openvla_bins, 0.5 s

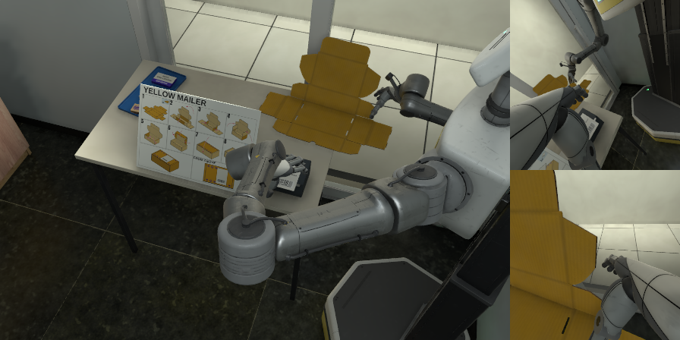R 442 -238 1770, -63 52 58, 35 -48 81, 104, tips 6 -39 115, 25 142 111, 6 142 113, -11 143 108. L 70 60 1329, 2 61 79, -77 52 -38, 104, tips 6 39 115, 25 -142 112, 6 -142 112, -11 -143 108. Base. Camera 2090, -1 -61 -79

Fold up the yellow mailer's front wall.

118 131 126 128 125 124 255 128 128 128 128 128 128 128 128 128 128 128 128 128 128 128 128 128 128 255 128 128 128 128 128 128 128 128 128 128 128 128 130 129 124
